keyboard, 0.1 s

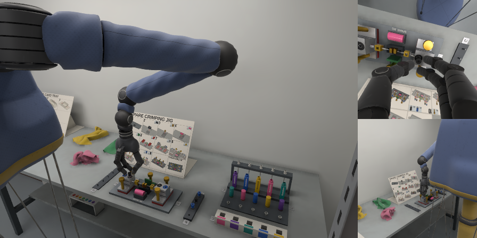R -245 633 923, 0 100 0, -96 0 28, 11, tips 0 -18 176, 15 23 178, -15 9 175. Base. Camera 1543, -1 38 92, 100 3 0

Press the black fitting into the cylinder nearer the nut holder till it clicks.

> d10 r10 s6 e3 z7 middle 0 1 0
